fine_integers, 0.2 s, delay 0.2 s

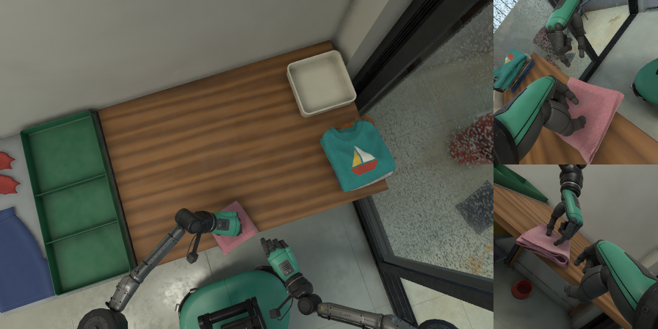R 360 -230 41, 49 12 -87, 84 21 50, 26, tips 15 19 124, 15 75 125, 7 44 75, -10 41 66, -21 39 60. L 456 -131 33, -1 -2 -100, 41 91 -2, 15, tips 15 -26 124, 15 -67 125, 6 -43 73, -10 -41 65, -22 -39 58. Base. Camera 465 -191 1164, 16 -5 -99, -32 -95 0
36044,-22991,4135,16997,21746,5846,2576,1500,1884,12411,1488,7540,12491,653,4381,7454,-970,4056,6600,-2104,3900,5978,45638,-13125,3264,-6577,-30685,262,1457,1504,-2570,12376,1495,-6743,12528,595,-4310,7266,-954,-4079,6483,-2160,-3914,5836,0,0,0

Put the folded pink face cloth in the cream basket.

36042,-22991,4141,16997,21745,5846,3302,1505,1363,12408,1489,8027,12487,652,4385,7467,-973,4053,6535,-2082,3900,5979,45700,-12994,4982,-6574,-30687,264,1968,1522,-2168,12477,1497,-7194,12529,595,-4310,7466,-954,-3979,6584,-2060,-3914,5936,12,4,2
